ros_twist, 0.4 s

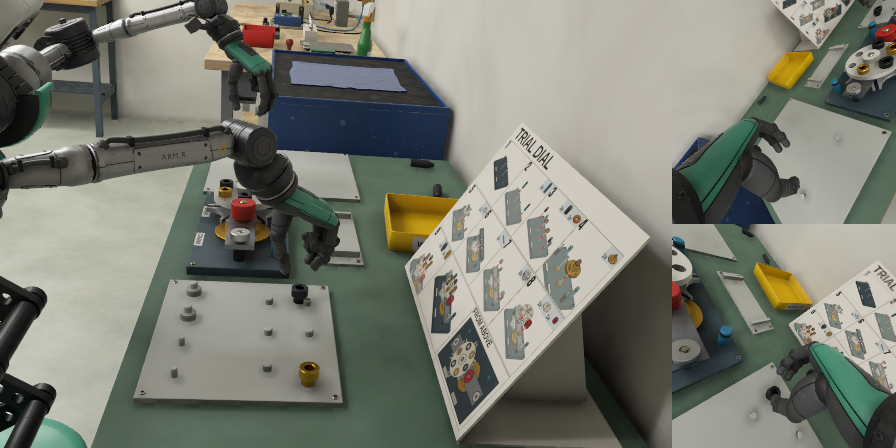R 636 -190 61, -2 2 -100, 87 49 -1, 29, tips 15 25 124, 24 69 125, 6 69 125, -10 40 66, -22 39 60. L 544 384 137, 1 0 -100, -89 45 0, 45, tips 15 -16 124, 24 -76 125, 6 -76 125, -10 -41 66, -21 -39 60. Base. Camera 576 -1062 505, 11 91 -40, 99 -8 9

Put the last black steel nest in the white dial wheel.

right_twist: {linear: {x: 0.004, y: -0.020, z: -0.025}, angular: {x: 0.00, y: -0.01, z: 0.04}}
right_gripper: {position: 0.029}
right_thumb: {thumb_x: 0.000, thumb_y: 0.000, thumb_z: 0.000}
right_index: {index_x: 0.000, index_y: 0.000, index_z: 0.000}
right_middle: {middle_x: 0.000, middle_y: 0.000, middle_z: 0.000}
right_ring: {ring_x: 0.000, ring_y: 0.000, ring_z: 0.000}
right_little: {little_x: 0.000, little_y: 0.000, little_z: 0.000}
left_twist: {linear: {x: 0.000, y: 0.000, z: 0.000}, angular: {x: 0.00, y: 0.00, z: 0.00}}
left_gripper: {position: 0.045}
left_thumb: {thumb_x: 0.000, thumb_y: 0.000, thumb_z: 0.000}
left_index: {index_x: 0.000, index_y: 0.000, index_z: 0.000}
left_middle: {middle_x: 0.000, middle_y: 0.000, middle_z: 0.000}
left_ring: {ring_x: 0.000, ring_y: 0.000, ring_z: 0.000}
left_little: {little_x: 0.000, little_y: 0.000, little_z: 0.000}
cmd_vel: {linear: {x: 0.000, y: 0.000}, angular: {z: 0.000}}
